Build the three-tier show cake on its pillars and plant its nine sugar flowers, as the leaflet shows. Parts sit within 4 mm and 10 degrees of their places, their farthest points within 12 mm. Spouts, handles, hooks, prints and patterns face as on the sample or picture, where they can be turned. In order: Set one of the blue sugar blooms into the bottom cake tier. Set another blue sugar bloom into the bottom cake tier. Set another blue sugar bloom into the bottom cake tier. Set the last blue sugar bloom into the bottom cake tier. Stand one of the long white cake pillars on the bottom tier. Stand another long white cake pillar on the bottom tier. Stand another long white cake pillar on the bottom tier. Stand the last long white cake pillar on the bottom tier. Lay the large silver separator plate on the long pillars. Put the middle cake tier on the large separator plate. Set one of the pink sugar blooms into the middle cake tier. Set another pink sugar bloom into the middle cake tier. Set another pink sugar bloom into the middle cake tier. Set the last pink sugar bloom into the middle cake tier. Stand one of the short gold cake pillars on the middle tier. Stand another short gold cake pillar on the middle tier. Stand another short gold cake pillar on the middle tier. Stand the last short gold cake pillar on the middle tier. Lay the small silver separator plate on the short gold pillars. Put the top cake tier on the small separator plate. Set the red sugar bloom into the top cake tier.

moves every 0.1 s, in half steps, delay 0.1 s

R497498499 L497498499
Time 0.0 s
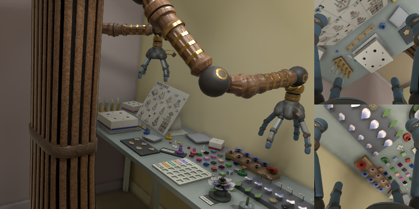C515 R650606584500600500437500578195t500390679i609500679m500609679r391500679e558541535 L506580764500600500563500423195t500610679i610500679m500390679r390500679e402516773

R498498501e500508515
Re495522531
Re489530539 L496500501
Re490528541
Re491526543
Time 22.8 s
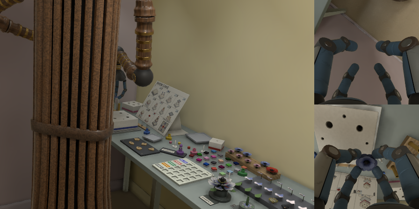C515 R445623772500600500505500600040t500471679i530500679m500531679r469500679e492569680 L337619782500600500550500414060t500540679i540500679m500460678r461500679e270509713

R496552493
R498550494
R501542496
R501532497
R501522497
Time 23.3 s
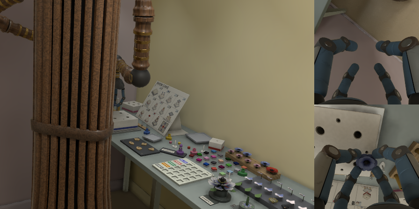C515 R444637772500600500505500600040t500471679i530500679m500531679r469500679e488570677 L336619782500600500550500414060t500540679i540500679m500460678r461500679e270508713

R501516497
R501508496
hold
Ri494501497r507499497
hold
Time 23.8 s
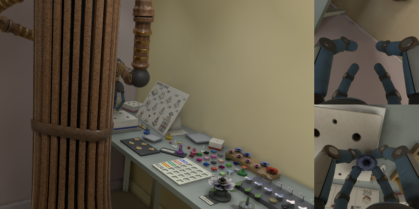C515 R444641772500600500505500600040t500471679i530500679m500531679r469500679e487570677 L337619782500600500550500414060t500540679i540500679m500460678r461500679e270509713

R503500497
hold
Rt500503499i497500499m500497499r504500499
Rt500500501i500500501m501500500r501500500
Rt500499500i501500500m500501500r499500500
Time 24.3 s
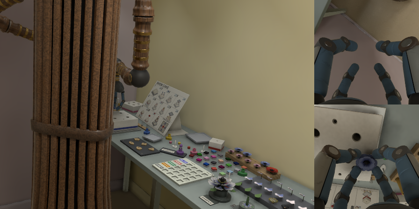C515 R444641772500600500505500600041t500470679i530500679m500531679r469500680e487570676 L337619782500600500550500414060t500540679i540500679m500460678r461500679e270509713

Rt500498500i502500500m500502500r498500500
Rt500498499i502500499m500502499r498500499
Rt500497500i503500500m500503500r497500500
Rt500497500m500502500
Rt500498500m500501500r499500500
R501494497i501500500
R501484497
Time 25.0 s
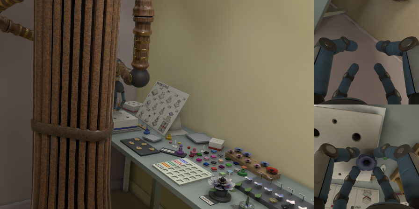C515 R444641772500600500505500600049t500466679i533500679m500534679r465500679e487570676 L337619782500600500550500414060t500540679i540500679m500460678r461500679e270509713

R503476497t500506500i494500500m500495500r506500500
R503474497i495500500e514498510
R503480497t500506500i494500500m500495500r506500500e516498512
R503490497t500506500i494500500m500495500r506500500
R501498496t500506500i494500500m500495500r506500500
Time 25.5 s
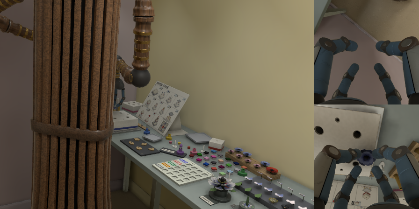C515 R444636772500600500506500600039t500471679i529500679m500530679r471500679e488570677 L337619782500600500550500414060t500540679i540500679m500460678r461500679e270509713

Rt500506500i494500500m500495500r506500500
Rt500506499i494500499m500494499r507500499
R503500497t500506499i494500499m500494499r507500499
R503502497t500506500i494500500m500495500r506500500
Ri495500500m500496500r505500500
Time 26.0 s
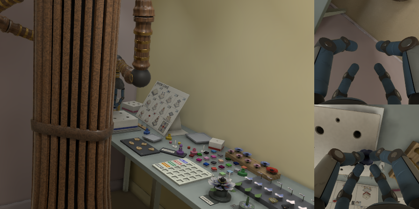C515 R444636772500600500505500600022t500481679i521500679m500523678r480500679e489570677 L337619782500600500550500414060t500540679i540500679m500460678r461500679e270509713

Rt500505500i495500500m500496500r505500500
R501500496t500505500i494500500m500495500r506500500
Rt500505500i495500500m500495500r506500500
R501502497t500505500i494500500m500495500r506500499
R503504497t500506499i494500499m500495500r507500499
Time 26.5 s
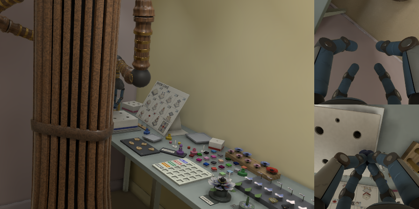C515 R444636772500600500505500600009t500488679i514500680m500516679r487500680e489570677 L337619782500600500550500414060t500540679i540500679m500460678r461500679e270509713

R503510497t500506499i493499499m500495500r507500499
R503514497t500505499m500494500
R501518497i494499498m500493499
R501520496t500506497i493499496m500495497r507499496
R503520495t500507496i491499496m500493496r509499495
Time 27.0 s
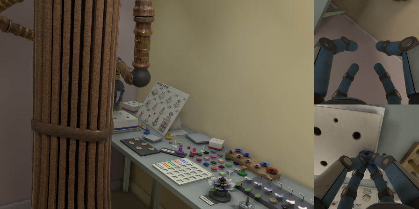C515 R444639772500600500505500600004t500490681i511501681m500513681r489501682e489570677 L337619782500600500550500414060t500540679i540500679m500460679r461500679e270509713

R503520497
R501524497i491500495m500492496r509500495
R501528497t500511494i485500492m500486493r515500492
Rt500521487i472499481m500473482r529499481
Rt500530480i460499469m500461470r540499469
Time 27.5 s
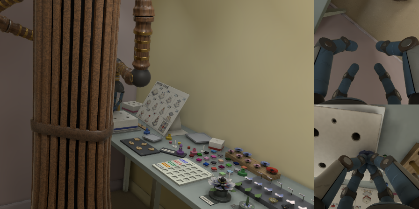C515 R444641772500600500506500600002t500490680i510501680m500512680r490501680e489570678 L336619782500600500550500414060t500540679i540500679m500460678r461500679e270509713

Rt500530479i460499468m500461469r541499468
Ri460499469m500462470r540499469
R503510497
R503484497
R512464492t500523483i467499474m500467475r534499474
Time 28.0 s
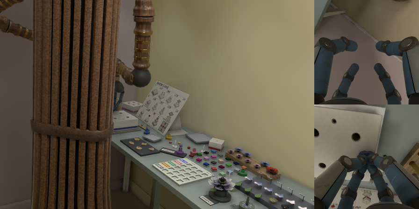C515 R444641772500600500505500600000t500492680i509501680m500511680r491501680e489570678 L337619782500600500550500414060t500540679i540500679m500460679r461500679e270509713

R532460481t500501495i493499490m500493490r507499490
R548470472t500474500i523499500m500522501r478499500e416502435
R561480461t500464501i533499501m500529501r467499501e413496433
R574490455t500466503i529500502m500525501r471500502e429492441
R586496454499502498500t500483500i522500501m500521501r477500501
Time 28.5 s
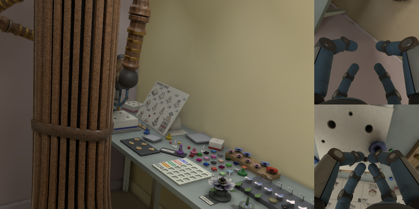C515 R453633767499600500505500600034t500471679i523500678m500525678r477500678e471570664 L336619782500600500550500414060t500540679i540500679m500460678r461500679e270508713

R595498450t500495499m500511500 L504500501
R601500449
R601502447499502496500t500500499m500503500
R600502445
R600502445499502498500e482494483
